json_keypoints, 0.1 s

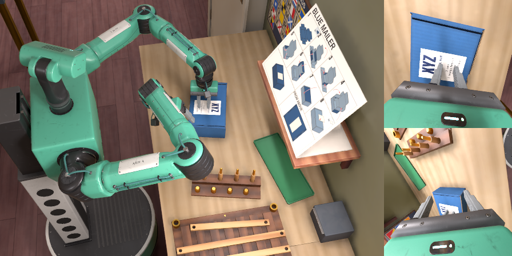R 462 -20 1039, 48 -15 -86, -82 27 -50, 80. L 583 109 950, -4 -14 -99, -96 29 0, 28. Base. Camera 291 -955 2373, 12 55 -82, 97 -23 -1
{"right": {"points": [404.7, -1.6, 1143.0, 503.2, -33.3, 1064.4, 421.4, -6.1, 1014.2]}, "left": {"points": [587.3, 124.8, 1068.9, 559.9, 115.5, 950.0, 605.8, 101.6, 950.2]}, "base": [0.0, 0.0, 0.000]}

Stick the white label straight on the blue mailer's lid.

{"right": {"points": [405.1, -1.4, 1143.0, 503.6, -33.3, 1064.6, 422.0, -6.0, 1014.3]}, "left": {"points": [590.7, 138.2, 1098.6, 562.7, 128.9, 979.9, 608.6, 114.9, 979.8]}, "base": [0.1, 0.0, 0.000]}
